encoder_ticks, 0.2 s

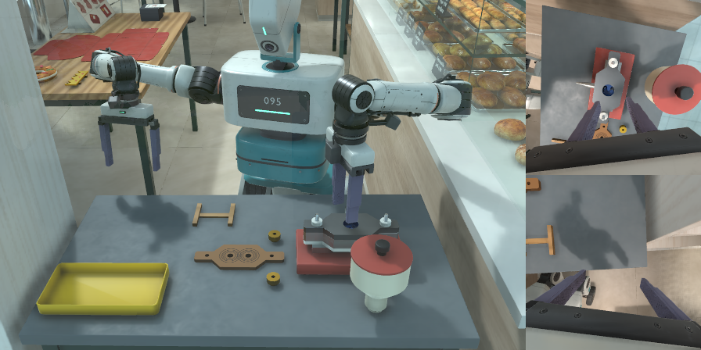R joints 146 80 -121 127 -73 98 -138, 343 -340 94, 14 1 -99, 8 -100 0, 128. L joints 119 45 -96 86 -70 105 -12, 479 260 153, 0 0 -100, 83 56 0, 60. Torso joints 192. Base. Camera 1384 386 788, -81 -27 -52, -31 95 -3
3708,2957,675,3494,1213,3166,477,128,3397,2555,953,3029,1250,3244,1906,60,192,0,0,2048

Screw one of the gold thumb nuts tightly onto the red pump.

3707,2957,675,3494,1214,3166,477,128,3393,2511,947,2988,1252,3233,2008,42,192,0,0,2048
